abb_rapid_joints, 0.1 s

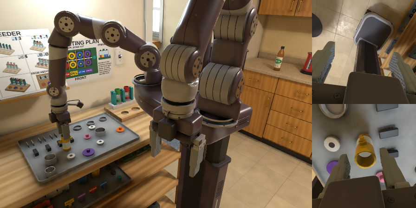R joints 30 56 10 103 0 11 -35, 392 -378 978, 1 -1 -100, 11 -99 1, 52. L joints 17 -12 27 129 0 36 0, 280 256 1214, -1 0 -100, 29 -96 0, 94. Torso joints 915. Base. Camera 551 548 1538, -54 -73 -42, -81 58 3
T_ROB_R: MoveAbsJ [29.7,55.9,10.0,102.6,-0.4,10.9,-35.3], vmax, fine, tool0;
T_ROB_R: g_MoveTo 52.1;
T_ROB_L: MoveAbsJ [17.0,-11.6,27.1,128.9,-0.2,35.9,0.1], vmax, fine, tool0;
T_ROB_L: g_MoveTo 94.0;
Set_torso [914.6];
Set_base [0.0,0.0,0.0];

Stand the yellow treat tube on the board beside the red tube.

T_ROB_R: MoveAbsJ [29.7,58.7,10.6,100.5,-0.5,9.5,-35.4], vmax, fine, tool0;
